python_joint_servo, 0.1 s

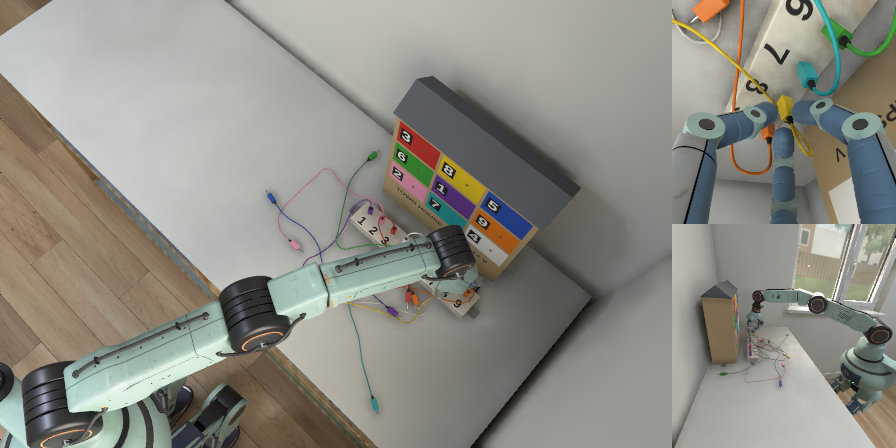R joints 36 58 31 7 67 -27, 600 -431 68, 21 -14 -97, 96 -14 23, 15, tips 0 -15 147, 14 8 147, -14 8 147. Torso joints 166. Base. Camera 143 -432 1284, 31 21 -92, 58 -81 1
arm.servo_j([0.620, 1.010, 0.546, 0.126, 1.175, -0.476])
arm.gripper.move(0.015)
arm.move_thumb(0.000, -0.015, 0.147)
arm.move_index(0.014, 0.008, 0.147)
arm.move_middle(-0.014, 0.008, 0.147)
torso.move(0.166)
base.move(0.000, 0.000, 0.000)

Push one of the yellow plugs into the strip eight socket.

arm.servo_j([0.619, 1.016, 0.531, 0.125, 1.182, -0.474])
arm.gripper.move(0.006)
arm.move_thumb(0.000, -0.010, 0.147)
arm.move_index(0.009, 0.006, 0.147)
arm.move_middle(-0.009, 0.005, 0.147)
